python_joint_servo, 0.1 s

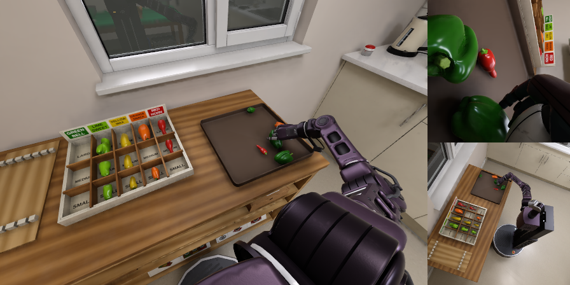R joints 160 123 -146 69 103 -64 -119, 365 -566 41, 50 -30 -82, 51 86 0, 47, tips 13 -2 104, 13 80 106, 5 36 62, -8 33 56, -18 33 50. Torso joints 684. Base. Head -34 49. Camera 114 -48 582, 54 -37 -75, -56 -83 0
arm.servo_j([2.790, 2.149, -2.554, 1.212, 1.796, -1.115, -2.072])
arm.gripper.move(0.047)
arm.move_thumb(0.013, -0.002, 0.104)
arm.move_index(0.013, 0.080, 0.106)
arm.move_middle(0.005, 0.036, 0.062)
arm.move_ring(-0.008, 0.033, 0.056)
arm.move_little(-0.018, 0.033, 0.050)
torso.move(0.684)
base.move(0.000, 0.000, 0.000)
head.move(-0.600, 0.851)

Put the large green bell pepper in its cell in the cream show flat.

arm.gripper.move(0.038)
arm.move_thumb(0.013, 0.006, 0.104)
arm.move_index(0.013, 0.074, 0.106)
arm.move_middle(0.005, 0.036, 0.061)
arm.move_ring(-0.008, 0.033, 0.055)
